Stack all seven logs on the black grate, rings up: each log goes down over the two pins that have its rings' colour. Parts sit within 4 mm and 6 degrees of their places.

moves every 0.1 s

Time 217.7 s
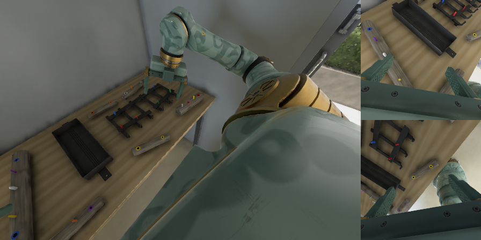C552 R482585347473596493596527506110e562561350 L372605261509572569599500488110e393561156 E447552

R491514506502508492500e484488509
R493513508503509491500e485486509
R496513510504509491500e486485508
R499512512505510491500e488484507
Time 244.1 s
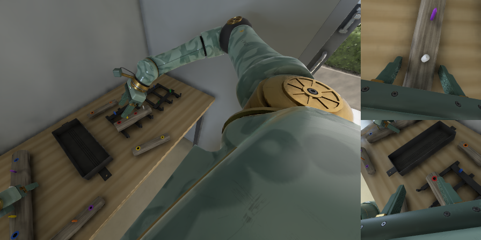C552 R438606347436572474462499592066e540539358 L343648275467584544580499560076e396579192 E447552

L500499500500500500460
L500499500500500500460
L500499500500500500490
L500499500500500500490
L500499500500500500490
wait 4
L500485500
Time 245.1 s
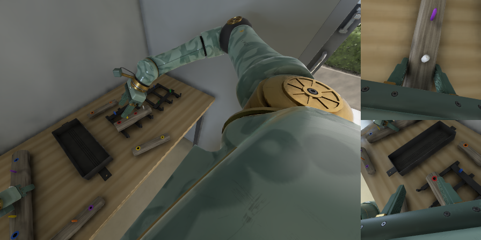C552 R438606347436572474462499592066e540539358 L343648275467584544580499560052e396579192 E447552

L500470500
L499452501
L501441501
L503437502502501502500
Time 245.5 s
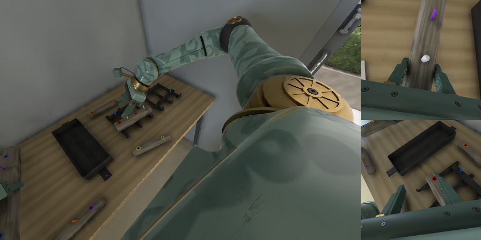C552 R438606347436572474462499592066e540538358 L344633275468585543580499560052e392572187 E447552

L507440506502503502500
L515448513501506501500
L524453521501509501500
L534465527502513501500
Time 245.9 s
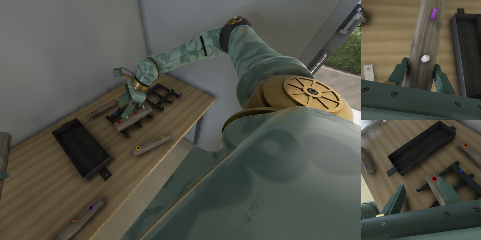C552 R438606347436572474462499592066e540539358 L348616278471585544583500556052e389563186 E447552

L542477530502515501500
L546488530501516501500
L547492529501516501500
L548494526501516501500
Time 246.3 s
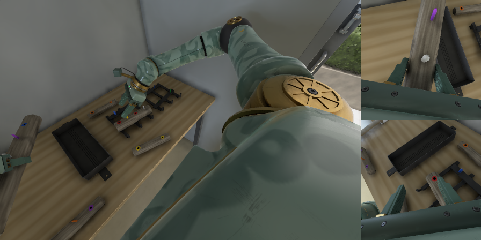C552 R438606347436572474462499592066e540538358 L367609292482584551594500533052e389563192 E447552

L546495522501515501500
L539495516501512501500
L530496511501509500500
L516496505501505500500
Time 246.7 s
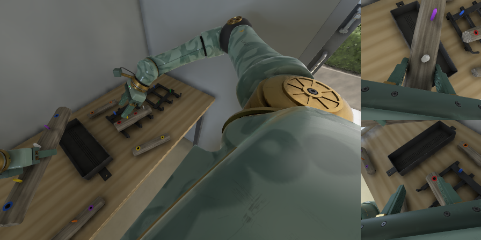C552 R438606347436572474462499592066e540538358 L382609299490584553599501517052e390563197 E447552

hold
hold
hold
hold
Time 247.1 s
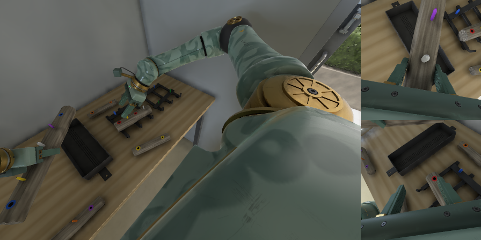C552 R438606347436572474462499592066e540538358 L384609300492584554599500514052e390564198 E447552

L501495499
L502494498
hold
hold
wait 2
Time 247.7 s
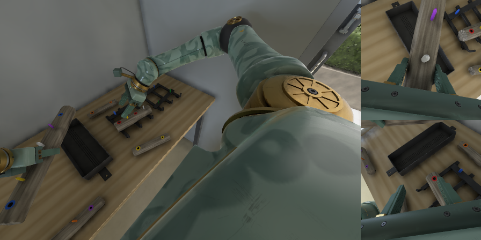C552 R438606347436572474462499592066e540539358 L385609300492584554599500514052e390563198 E447552

B501500494
B504500485
B506499473
L501496500501500500500 B509499462
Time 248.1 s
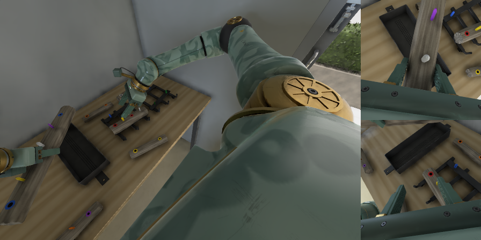C552 R438606347436572474462499592066e539539358 L385609300492584554599500514052e391563196 E447552

L501496500 B511499451
B513499442
B515498435
B517498428
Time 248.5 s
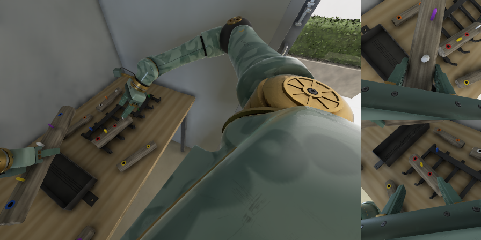C552 R438606347436572474462499592066e538539358 L384609300492584554599500514052e391564194 E447552

B518497423
B518497419
B518497418
B518498417
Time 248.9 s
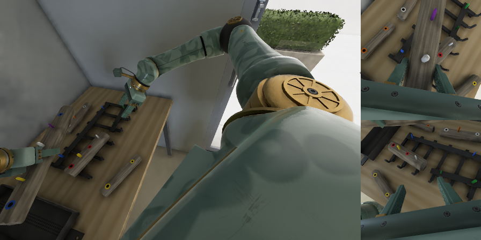C552 R438606347436572474462499592066e540539358 L385609300492584554599500514052e390563197 E447552

B519498418
L501496499 B518497422
B517497427
B515498433
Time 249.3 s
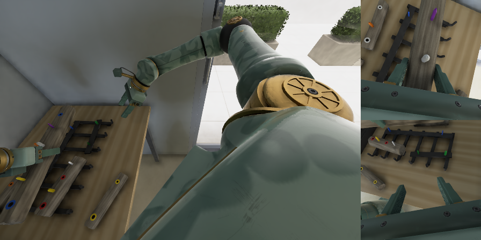C552 R438606347436572474462500592066e538539358 L384609300492584554599500514052e391563194 E447552

B514499440
B511499450
B509499460
B507499470
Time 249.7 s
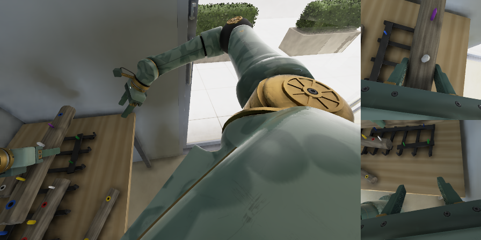C552 R438606347436572474462500592066e539539358 L384609300492584554599500514052e391563196 E447552

L501495498501500501500 B505499481
hold
hold
hold
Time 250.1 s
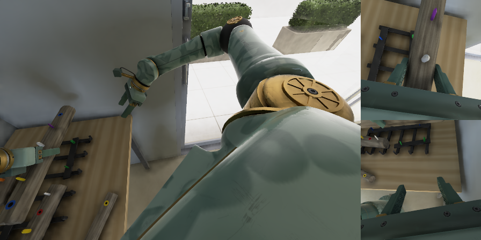C552 R438606347436572474462499592066e540539358 L384609300492584554599501514052e390563198 E447552

hold
L502496499501500500500
hold
hold
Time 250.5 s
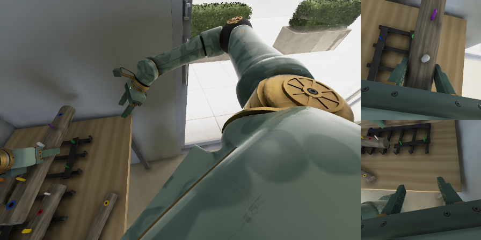C552 R438606347436572474462499592066e540539358 L385609300492584554599500514052e390564197 E447552

L499496497
L490496491
L478496484
L466496477501499500500
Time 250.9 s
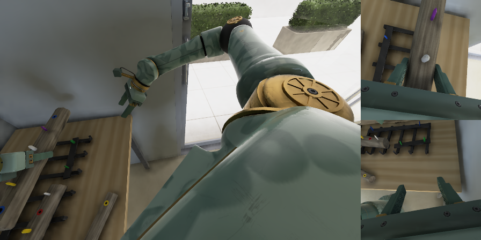C552 R438606347436572474462499592066e540539358 L378609296492583555599500513052e389563194 E447552

L461496473
L458496471500497500500
L458498472
L460506473
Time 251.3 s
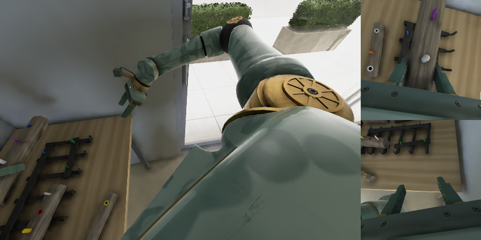C552 R438606347436572474462499592066e540539358 L361610285492584554599500515052e388562187 E447552

L464515476501498500500
L472526481
L482532487
L493532494
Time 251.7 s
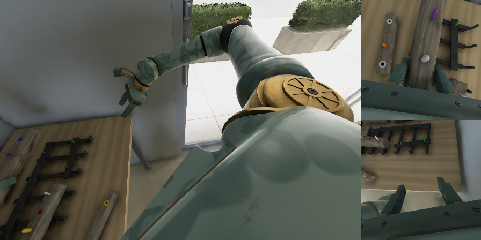C552 R438606347436572474462499592066e541539358 L350622278492583555599499516052e390565185 E447552

L498527497
L501520499
L502513499
L502505500
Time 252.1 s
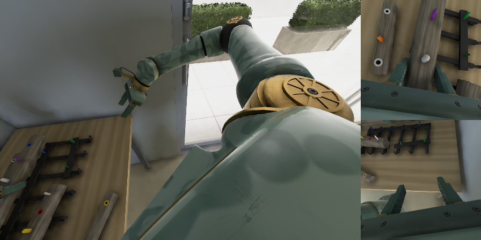C552 R438606347436572474462499592066e540538358 L350631278491584554599499517052e392570187 E447552

L502499499
hold
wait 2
L501498500500501500500
L500500500
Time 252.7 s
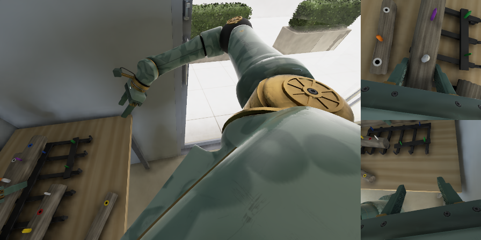C552 R438606347436572474462499592066e540539358 L350632278491584554599499517052e392570188 E447552

L500501500
L500500499501500500500
L501500498
L501501499
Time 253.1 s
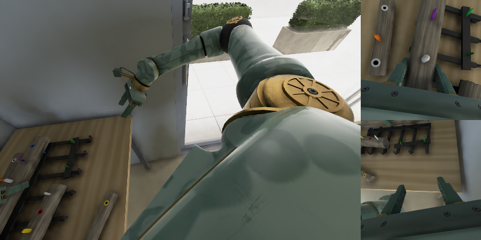C552 R438606347436572474462499592066e540539358 L350634278493584554599499515052e392571189 E447552

L501502499
L501501499
L501501499
L501501499
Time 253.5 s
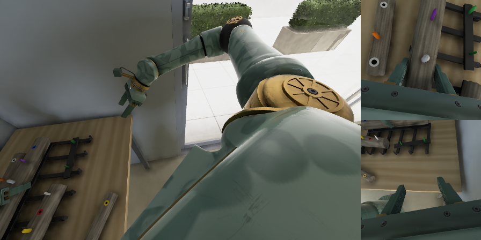C552 R438606347436572474462499592066e540539358 L350636278492584554599499516052e393572189 E447552

L502501499
L502501499
L501501499
L501501499
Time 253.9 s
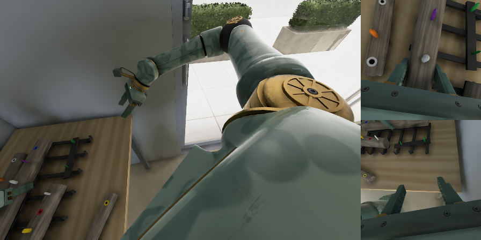C552 R438606347436572474462499592066e540539358 L350639278492584554599499516052e393573190 E447552

L501501499
L501501499
L501501499
L501503499
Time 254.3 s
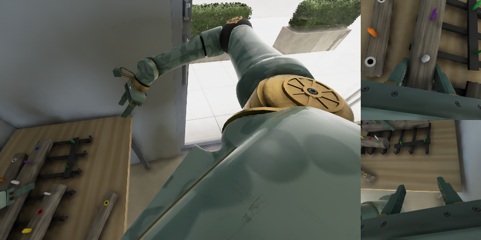C552 R438606347436572474462499592066e540539358 L350640278492584554599499516052e393574191 E447552

hold
L501497499
hold
hold
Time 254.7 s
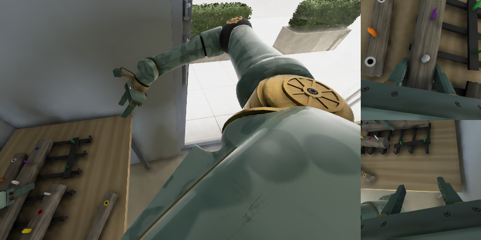C552 R438606347436572474462499592066e540539358 L350640278492584554599499516052e394574190 E447552

hold
hold
hold
L501496499
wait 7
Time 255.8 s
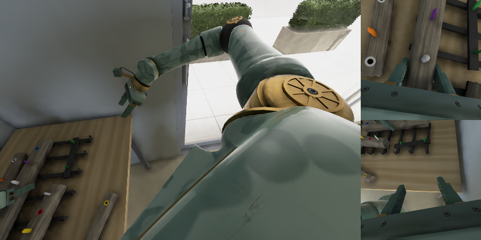C552 R438606347436572474462499592066e540539358 L350640278492584554599499516052e394574191 E447552

L501499499500500500514
hold
hold
L501501499
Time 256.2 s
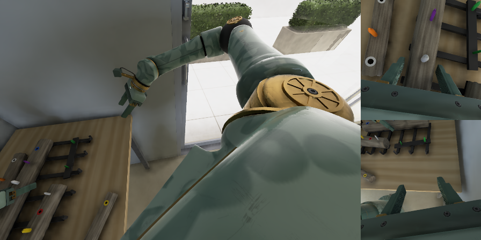C552 R438606347436572474462499592066e540539358 L350640278492584554599499516066e393574191 E447552

L501498500
L501486500
L500473499
L500461499
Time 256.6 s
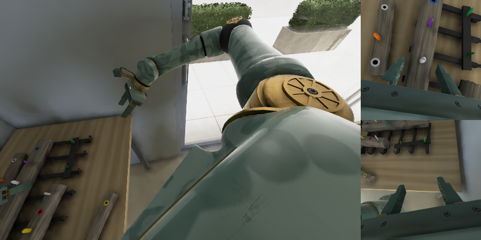C552 R438606347436572474462499592066e540539358 L350633278492584554599499516066e392572189 E447552

L501455500
L500452500
L500456499
L501464500
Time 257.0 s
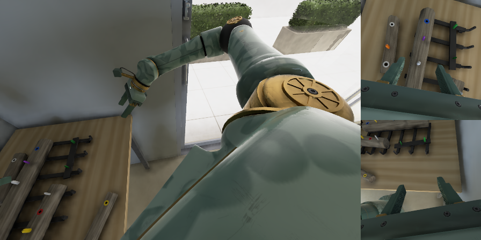C552 R438606347436572474462499592066e540539358 L350614278492584554599499516066e388563185 E447552

L501474500
L500486500
hold
hold
L501499500500501500500
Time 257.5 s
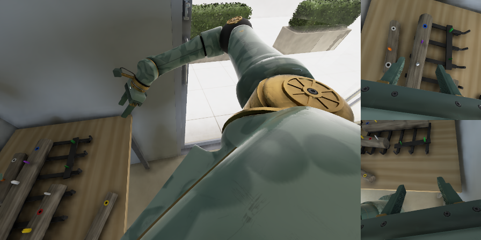C552 R438606347436572474462499592066e540539358 L350609278492584554599499516066e387560184 E447552

hold
hold
R501498500e501501500 L500499499e499502500
Re502504501 L500498499e497505499
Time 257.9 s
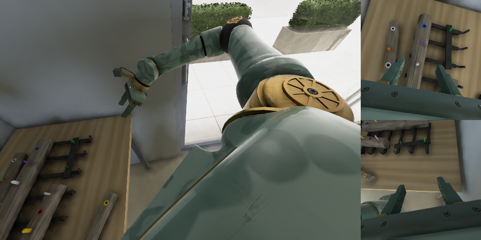C552 R438605347436572474462499592066e540538358 L350609278493584554599499515066e387560184 E447552

Re503507502 Le495507498
Re503510502 L500499500e494509497
Re504510502 Le494510498
Re503510502 Le495509498
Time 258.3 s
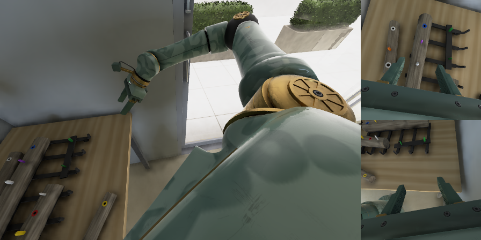C552 R440599346436572474462500592066e544535358 L352602276493584554599499515066e387557182 E447552

R500500500e502508501 L501499500e496507499
Re501505501 L501500500e498505500
R501500499
hold
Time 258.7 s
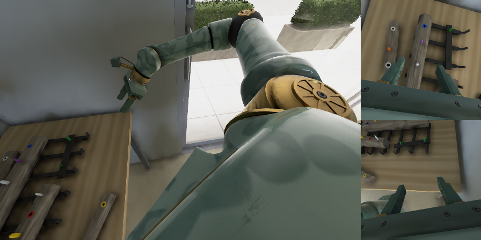C552 R441595345435572474462500592066e545534357 L353599276493584554599499515066e387556180 E447552

L500500499
hold
hold
L492500488501499500510
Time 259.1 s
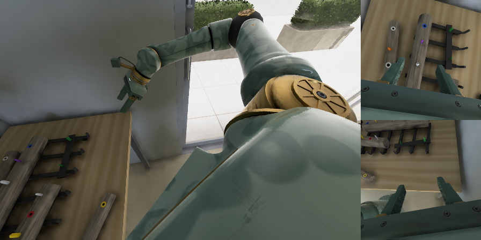C552 R441595345435572474462500592066e545534357 L352599276493584554599499515066e387556180 E447552

L484499474502498500500
L477499461502497501500
L476499456503497501500
L476499453503496501500
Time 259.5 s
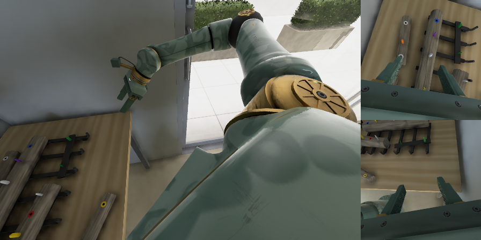C552 R441595345435572474462500592066e545534357 L345599264490582556598499518076e388556170 E447552

L477499451503496501500
L480499449503496501500
L482500448504497501500
L485500448504497501500
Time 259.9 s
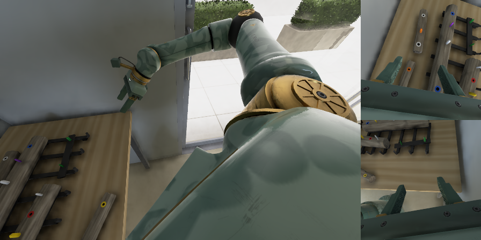C552 R441595345435572474462500592066e545534357 L335599241486579560597500524076e392554155 E447552

L487499448503496501500
L490499449503496501500
L493499451503497501500
L496499458502497501500
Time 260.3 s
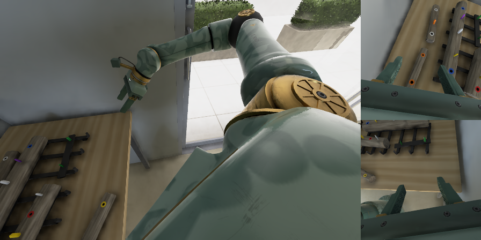C552 R441595345435572474462500592066e545534357 L331599220482576562596500529076e398551142 E447552

L498499468501498501500
L499500483501499500500
hold
hold
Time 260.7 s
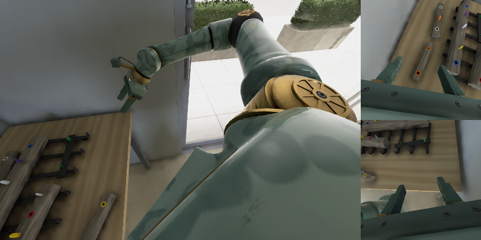C552 R441595345435572474462500592066e545534357 L330598212480575563595500531076e401549137 E447552

hold
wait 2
L501500500
L501501500
hold
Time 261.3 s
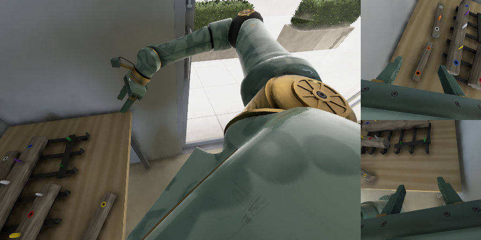C552 R441595345435572474462500592066e545534357 L330599212480575563595500531076e401549137 E447552

hold
hold
B499501500
B497502500
B494505500
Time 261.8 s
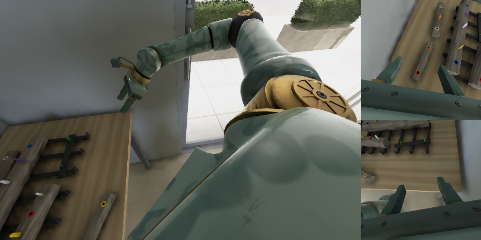C552 R441596345436572474462500592066e545534357 L330599212480575563595500531076e401549137 E447552

B491508500
B488512500
B484514501
B481517501
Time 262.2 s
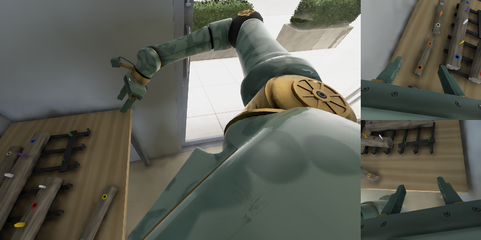C552 R441596345436572474462500592066e545534357 L330599212480575563595500531076e401549137 E447552

B478519501
B476522500
B473524500
B470526500
